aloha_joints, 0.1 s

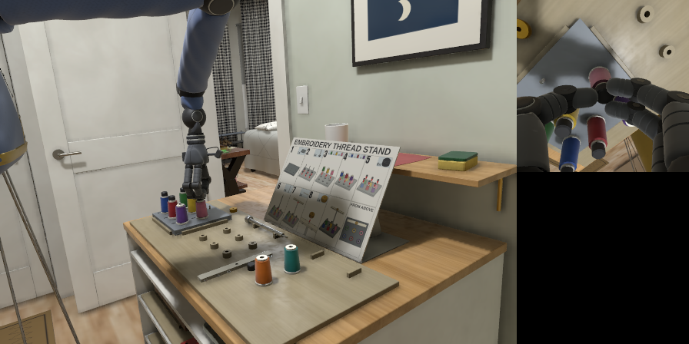R joints 95 12 -118 105 -68 2 -52, 632 24 103, -7 -10 -99, -60 -79 12, 8, tips 0 -18 158, 15 13 160, -15 14 160. Torso joints 821. Camera 344 -1099 422, 40 89 -21, 90 -42 -8
[1.660, 0.204, -2.064, 1.828, -1.189, 0.035, -0.899, 0.06, 0.000, -0.018, 0.158, 0.015, 0.013, 0.160, -0.015, 0.014, 0.160, 0.821]

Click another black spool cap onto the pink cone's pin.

[1.652, 0.203, -2.070, 1.822, -1.184, 0.030, -0.904, 0.00, 0.000, -0.003, 0.149, 0.015, 0.000, 0.154, -0.015, 0.001, 0.154, 0.820]
